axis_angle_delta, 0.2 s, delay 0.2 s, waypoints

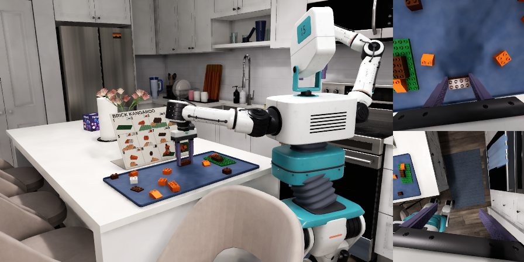R 355 -261 423, 0 0 -100, 0 -100 0, 128. L 462 406 24, 0 0 -100, -30 95 0, 63. Base. Camera -1009 858 527, 92 -32 -22, -34 -94 -2

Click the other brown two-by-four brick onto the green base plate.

right position: 0.0 0.0 0.0
left position: -0.1 -0.4 0.6; rotation: -0.01 0.00 1.00 2.0; gripper: 5.2
